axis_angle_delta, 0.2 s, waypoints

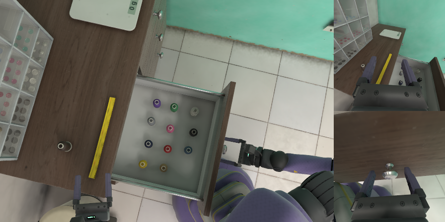R 233 -91 71, 65 65 -39, 71 -71 0, 66. L 371 266 403, 87 -45 -19, -47 -88 -6, 57. Camera 333 92 1098, 12 -8 -99, -53 -85 0

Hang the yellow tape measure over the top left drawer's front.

right position: -0.9 -1.4 0.0; rotation: -0.15 0.07 0.99 0.4; gripper: 6.8
left position: 1.4 -0.7 -2.8; rotation: 0.48 0.79 -0.39 8.3; gripper: 5.5
